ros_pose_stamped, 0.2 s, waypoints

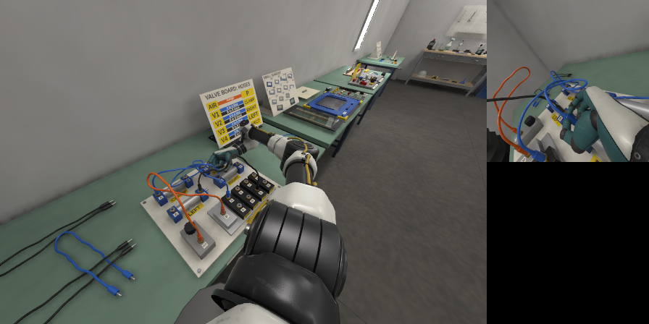R 338 -474 100, -23 91 -35, 97 24 0, 2, tips 17 34 107, 19 56 108, 7 45 63, -10 43 55, -22 42 50. Base. Head -64 40. Camera 47 -83 588, 30 -68 -66, -90 -43 3
pose: {position: {x: 0.3377, y: -0.4739, z: 0.1000}, orientation: {x: -0.506, y: -0.646, z: -0.352, w: 0.450}}
gripper: {position: 0.0019}
thumb: {thumb_x: 0.0173, thumb_y: 0.0340, thumb_z: 0.1065}
index: {index_x: 0.0185, index_y: 0.0565, index_z: 0.1082}
middle: {middle_x: 0.0067, middle_y: 0.0454, middle_z: 0.0626}
ring: {ring_x: -0.0100, ring_y: 0.0435, ring_z: 0.0553}
little: {little_x: -0.0217, little_y: 0.0416, little_z: 0.0503}
base: {forward: 0.0000, left: 0.0000, turn_left: 0.000}
head: {pan: -1.125, tilt: 0.706}

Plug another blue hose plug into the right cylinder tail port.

pose: {position: {x: 0.3345, y: -0.4721, z: 0.0875}, orientation: {x: -0.506, y: -0.646, z: -0.352, w: 0.450}}
gripper: {position: 0.0005}
thumb: {thumb_x: 0.0187, thumb_y: 0.0450, thumb_z: 0.1013}
index: {index_x: 0.0207, index_y: 0.0454, index_z: 0.1014}
middle: {middle_x: 0.0067, middle_y: 0.0454, middle_z: 0.0627}
ring: {ring_x: -0.0104, ring_y: 0.0428, ring_z: 0.0553}
little: {little_x: -0.0212, little_y: 0.0415, little_z: 0.0503}
